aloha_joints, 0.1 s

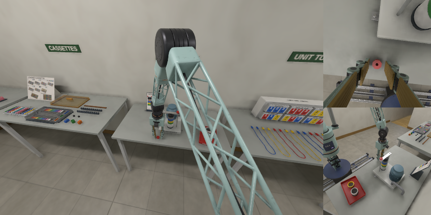R joints -28 52 103 0 26 29, 718 366 37, -1 0 -100, -2 -100 0, 48. Torso joints 148. Camera 67 224 834, 80 13 -58, 16 -99 0
[-0.488, 0.906, 1.794, 0.003, 0.447, 0.508, 0.27, 0.148]

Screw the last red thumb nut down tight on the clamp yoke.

[-0.488, 0.917, 1.796, 0.003, 0.432, 0.508, 0.09, 0.148]
